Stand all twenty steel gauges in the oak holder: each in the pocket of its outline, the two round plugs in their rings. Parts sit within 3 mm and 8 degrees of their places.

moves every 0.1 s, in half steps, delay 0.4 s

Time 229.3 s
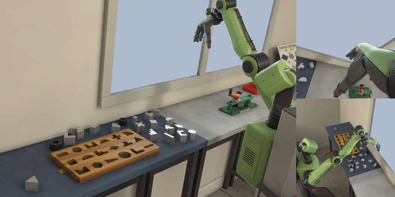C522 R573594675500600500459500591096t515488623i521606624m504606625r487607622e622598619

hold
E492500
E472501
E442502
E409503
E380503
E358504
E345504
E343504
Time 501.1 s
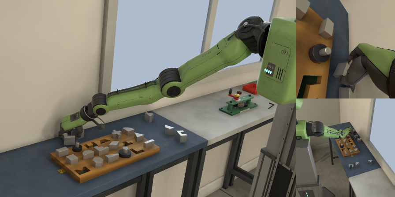C522 R441690591488589544404500473023t515520624i516574625m506544570r490541562e536615579

R500496498m500500497r500501497
R500488498
R500474498502500502500i502481495m500500497r500501498
R500450498505502503500
R504432497505502503500
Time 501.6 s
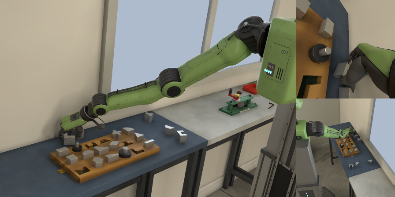C522 R441690591488589544404501473023t515520624i516574626m506544566r490542558e536615579

R513422495507500503500m500501499r500501499
R529432492507498503500
R556460486505494505500
R582488483505490505500
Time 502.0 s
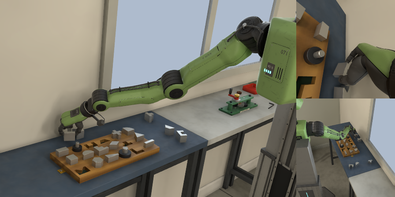C522 R441681591488588546403500474023t515520624i516574625m506544563r490543556e541618584

R601500483503486505500
R607500482501484506500
R609502484501482504500
R611502485500480502500
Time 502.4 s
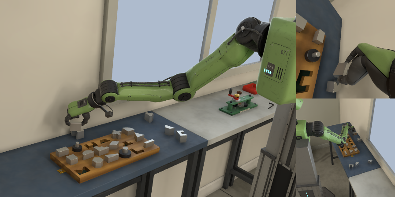C522 R452672589483585549404499470024t515520624i516574625m506545563r490543555e553624595

R611500485500480500500
R611500485498478498500
R613500485495474497500
R611500483495472495500
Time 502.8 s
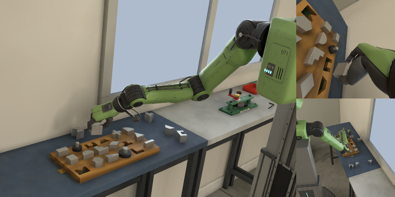C522 R475672586474584547409496458024t515520624i516574625m506545563r490543555e571626612

R605498483494472493500
R592498483494474491500
R572500485496480493500
R549500490497486495500
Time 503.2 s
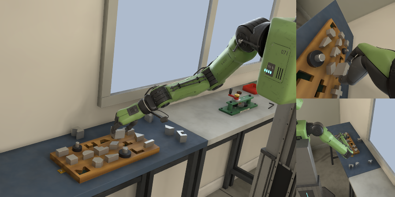C522 R498672583468586540418497443024t515520624i516574625m506545563r490543555e585616628

R526500497497492496500
hold
R500498500
hold
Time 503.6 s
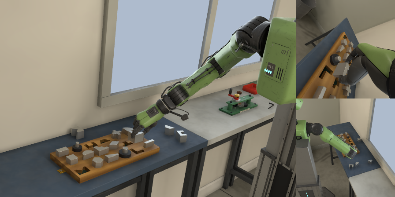C522 R512672580467588534427499432024t515520624i516574625m506545563r490543555e589609635

hold
hold
hold
R500498498
hold
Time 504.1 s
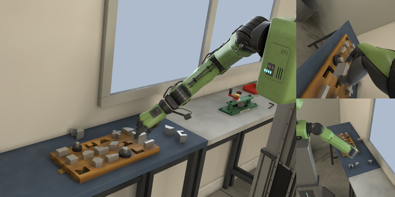C522 R514672579467589532428499430024t515520624i516574625m506545563r490543555e589606637

hold
R500506498506500501500
R500518498510498500500
R502532498
R500542500
R500538500
R500528500
R500520498
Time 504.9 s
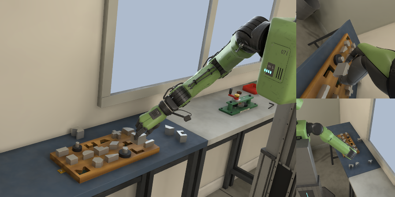C522 R514675579467587536429502430024t515520624i516574625m506545563r490543555e593612633

R500516498500500500500
R502508500
hold
hold
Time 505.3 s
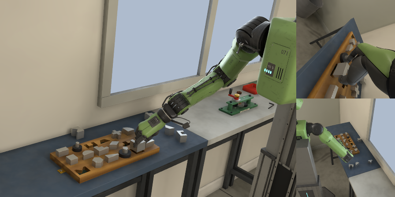C522 R514683580467588536429502429024t515520624i516574625m506545563r490543555e596617629

R500498498
hold
R500504498
R500508500
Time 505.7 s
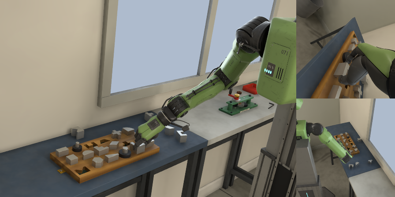C522 R514685580468588536429502429024t515520624i516574625m506545563r490543555e597618628

R500510500
R500508498
hold
hold
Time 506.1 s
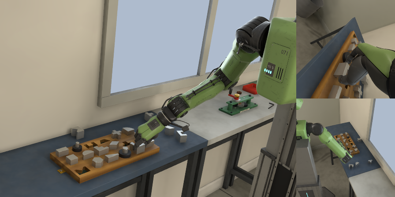C522 R514686580468588536429503429024t515520624i516574625m506545563r490543555e597619627

hold
R500500500t502515497i501486497
Rt500505499i500495499
Rt500499500i500501500
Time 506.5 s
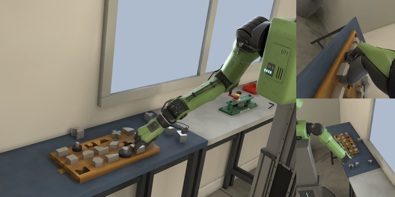C522 R514687580468588536429503429024t515520624i516574625m506545563r490543555e598620626

Rt499498500i500502500
Rt500497500i501503500
R500498500500502500500t500497500i501504500
Rt500494500i500505500m500499505r500498504
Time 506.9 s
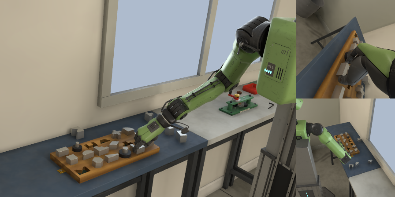C522 R514687580468588535429502429025t516519624i515574625m506545563r490543555e598620626

R500500500500500500500m500499506r500497506
Rt500497500m500500506r500498508
Ri499501500m500500506
Rm500500505r500500504
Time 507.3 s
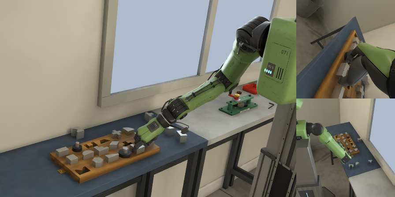C522 R514687580468588536429502430032t515515625i516579625m506544564r490543556e598620626

Rm500500504r500500503
Rm500500502
hold
hold
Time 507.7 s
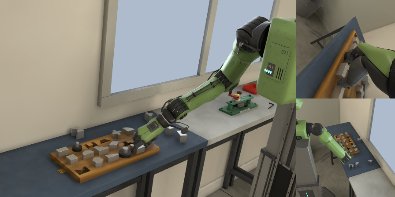C522 R514687580468588535429502430035t515512625i515581625m506544572r490541564e598620626

R502496500
R502482500e500484500
R500464500e500466500
R500452500e498454500
R500448498e497452505
R500450500e497454505
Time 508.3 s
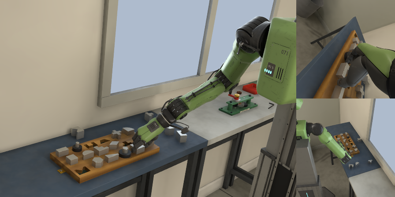C522 R514687580468588535429502430035t515512625i515581625m506544574r490541566e598619627

R500458500e500458500
R500472500e506468491
hold
hold
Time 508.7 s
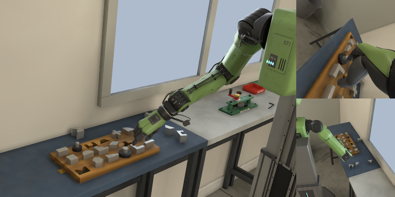C522 R514676579468588536429502430036t515512625i515581625m506544574r490541566e597608628

hold
hold
hold
R507504513498498500500t499506500i500495500
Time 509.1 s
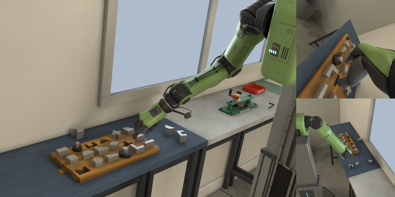C522 R514672580468588536429503430036t515512625i515581625m506544574r490541566e598604626

R515508532496494499500t499511500
R523514554493490497500t500510500i500495500
R527518572491488494500t500504500i500495500
R528520584490486490500t500502500i500495500
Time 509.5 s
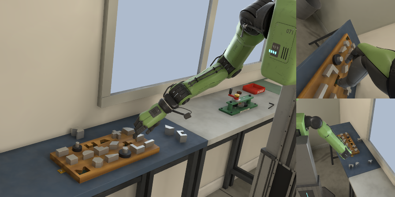C522 R514672580468588535429502430035t515512625i515581625m506544574r490541566e598603627

R526516588489484486500i500498500
R524512589488482482500t501509498i501492499m500500499r500500498
R524508587488482482500t500503499i500496499m500500501r500499500
R528504588490484480500t500499500i500499500m500500501
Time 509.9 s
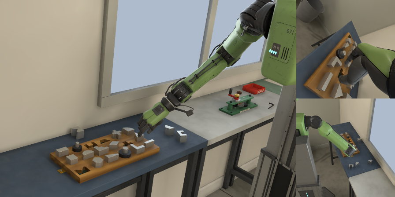C522 R518674590468590529434501425023t515521625i515575625m506544574r490541566e595592636

R533500589490486480500r500500501
R541500590490488482500
R549498588492490483500
R551498581495492487500
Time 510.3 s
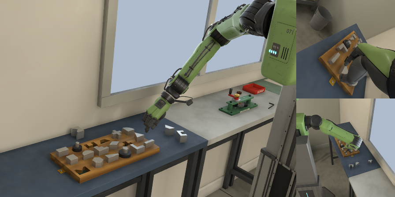C522 R525678610477596516445501416014t515526624i515568625m506544574r490540565e584571646

R551498571498494490500
R543500550498498492500
R532500534
R516500517
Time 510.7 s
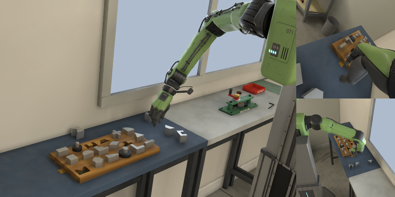C522 R534678629489599509453503412019t515523624i515571625m506544574r490540566e581565647

hold
R500498498
hold
R500500500500498500500
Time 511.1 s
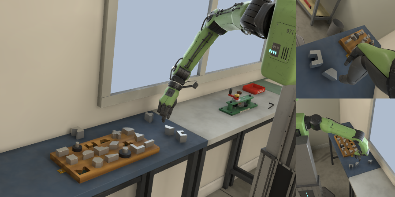C522 R542678640493600507454503411019t515523624i515571625m506544574r490540566e584565648

hold
R502504498502502500500
R507512494506506501500
R514524491511506504500
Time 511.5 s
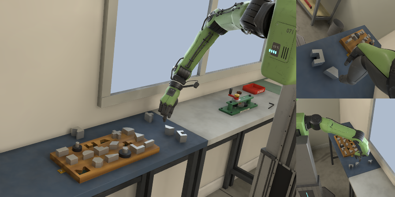C522 R542678640493600507454504411019t515523624i515571625m506544574r490540566e584564648

R520534488513504512500
R520538490514502518500
R513540493512500520500
R505534497508500517500
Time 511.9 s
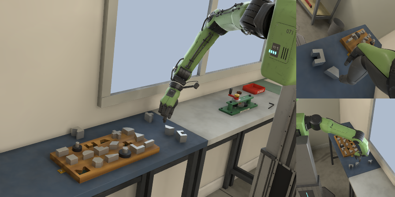C522 R543680639493599510453506412019t515523624i515571625m506544574r490540566e586566648

R502526498505500513500
R500516498
R500506500
hold
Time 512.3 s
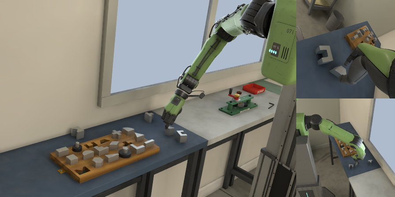C522 R546687638481596519451508413019t515523624i515571625m506544574r490540566e596575646

hold
Rt500506500i500496500
hold
Ri500496500
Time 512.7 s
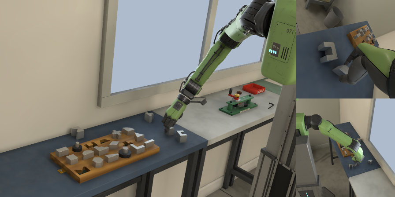C522 R546690638477595521450507414019t515523624i515571625m506544574r490540566e598577645

Rt500505500i500496500
Ri500496500
Rt500499500i500495500
Rt500504499i500496499m500500499
Rt501511497i501490497m500500497r500500498
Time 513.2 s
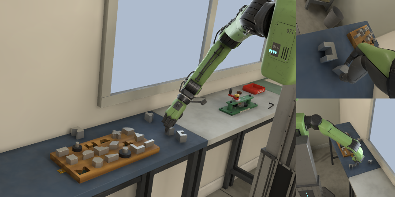C522 R546690638477595521450507414013t515528624i515567625m506544574r490540566e598577645

Rt502520494i503485495r500500497
Ri503484495m500500497
Rt502520494i503483494m500500497r500500497
Rt502519494m500500497r500500497
Rm500500497
Rm500500497r500500497
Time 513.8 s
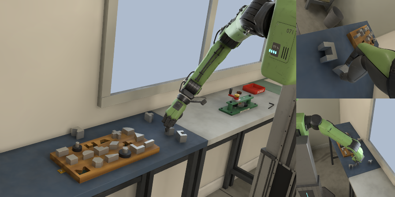C522 R546690638477595521450507414009t515530624i516564625m507544572r490541564e598577645

hold
Rm500500497r500501497
R500494500499498496500
R498480500496498491500m500500497r500501498
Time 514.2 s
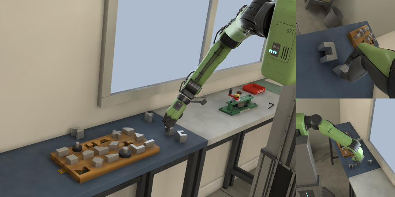C522 R546690638477595521450507414008t515530624i516564625m507544568r490541560e598577645

R494464501493496485500
R493450504487494478500
R495444505481494477500m500501499r500501499
R495446507472494481500
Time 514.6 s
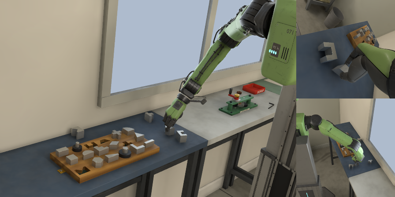C522 R546689638480596519451507413008t515530624i516564625m507544565r490542557e596575646

R487448507469496486500
R473452506473502489500
R447466499486512493500
R416486487504524497500
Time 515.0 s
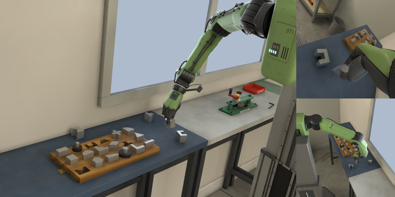C522 R545678638494600505456502410009t515530624i516564625m507545563r490543556e585565648

R400500482515530501500
R404502481517534503500
R417504482517536505500
R429504484516536509500
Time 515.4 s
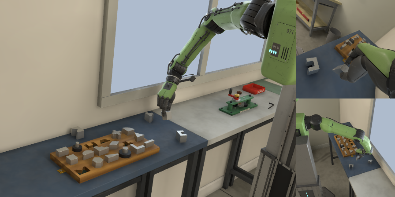C522 R535671638499600495448495414009t515530624i516564625m507545563r490543556e578563647

R440502486515536511500
R450502486515536511500
R458502486512534510500
R465502487510534510500
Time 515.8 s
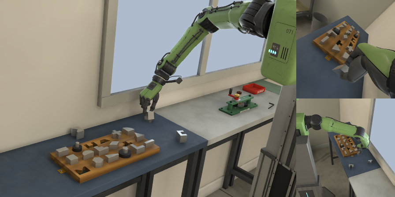C522 R518672635497600506431502428009t515530624i516564625m507545563r490543556e574563646

R469502488509536512500
R475502489509536512500
R480500490508536511500
R482500491506536511500
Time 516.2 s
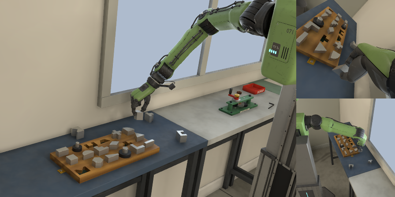C522 R508672633493598517414503448009t515530624i516564625m507545563r490543556e573565645

R480500492506538511500
R480500492506538509500
R482498490506538507500
R482498490503538505500
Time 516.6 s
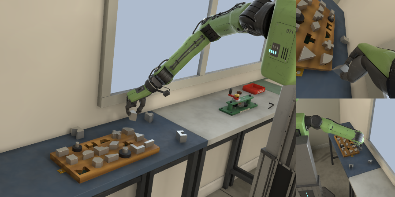C522 R502673631491596525403497477009t515530624i516564625m507545563r490543556e578574643

R480498490503538505500
R480498490503538504500
R480496490502538502500
R480496490502538500500
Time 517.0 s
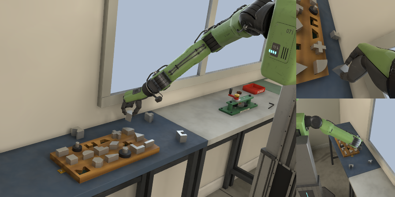C522 R498673629494595531400492505009t515530624i516564625m507545563r490543556e580585639

R482496490500538498500
R482498490498538498500
R482496490497538496500
R483496489497538495500
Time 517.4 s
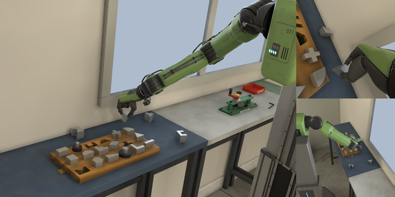C522 R494673627502594533406490532009t515530624i516564625m507545563r490543556e578596630

R485498487496538493500
R487498486496538493500
R487496488496536493500
R488496490494534493500
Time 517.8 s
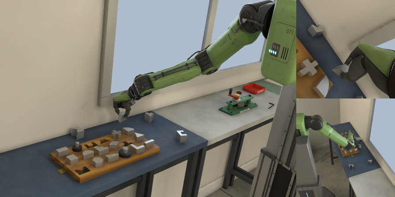C522 R491673625513595529419493558009t515530624i516564625m507545563r490543556e572604620

R492496489497530495500
R496496491497522496500
R497496495499512496500
R500496498500506498500
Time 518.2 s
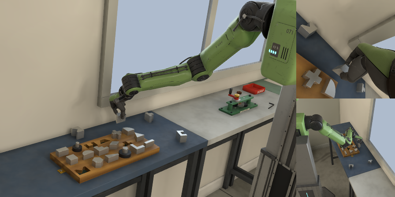C522 R488673622525594521437500578009t515530624i516564625m507545563r490543556e562607609

hold
hold
Rt503519494 B500500501
B500500511
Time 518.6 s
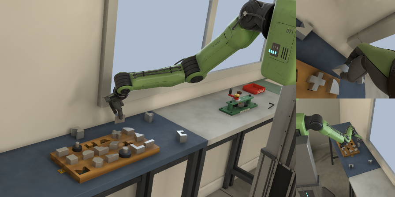C522 R488673621530594516446503584009t515530624i516564625m507545563r490543556e558607605

R500498498 B500500529
B500500546
R497496492 B500500553
R499496494500498500500 B500500549
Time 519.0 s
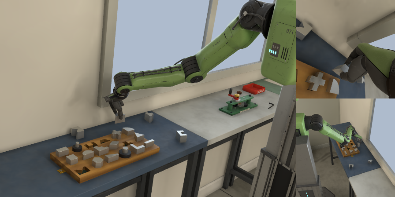C522 R487673620530594516446502584009t516530624i516564625m507545563r490543556e558607605

B500500536
R502498504500500500500 B500500516
R502500506
hold
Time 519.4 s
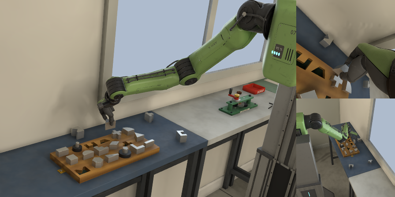C522 R477672597527594520434503575009t517530624i516564625m507545563r490543556e549607593

hold
hold
hold
hold
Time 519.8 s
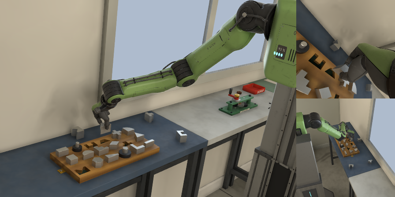C522 R476673593526594521432502573009t517530624i516564625m507545563r490543556e548607591

hold
R502510504500498498500
R502524506498496498500
R502534504496496498500
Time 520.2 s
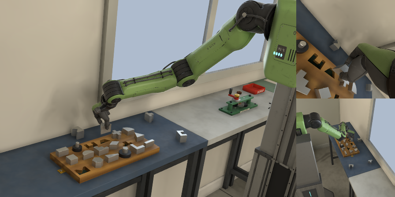C522 R476673593526594521432502573009t517530624i516564625m507545563r490543556e548607591

R502538504496498498500
R502534502496500500500
R500526500496500500500
R500518500t501519494
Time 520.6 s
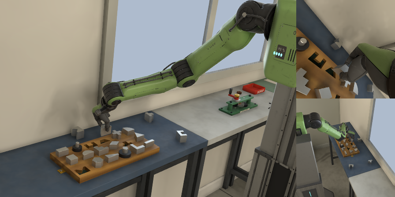C522 R476677594527594521430504572009t517530624i516564625m507545563r490543556e548608590

R500514500498500500500
R500508500
hold
hold
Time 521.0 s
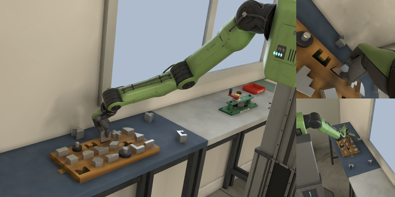C522 R476684595528594518430507571009t517530624i516564625m507545563r490543556e547609587

hold
hold
hold
R500498500
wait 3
R500504500
R502510500498500500500
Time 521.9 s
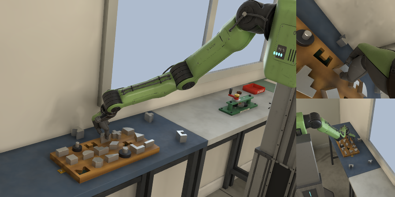C522 R476685595528595517430507571009t516530624i516564625m507545563r490543556e547609587

R502510498
R500508500t500518494
R500504500
R500500500500500500500
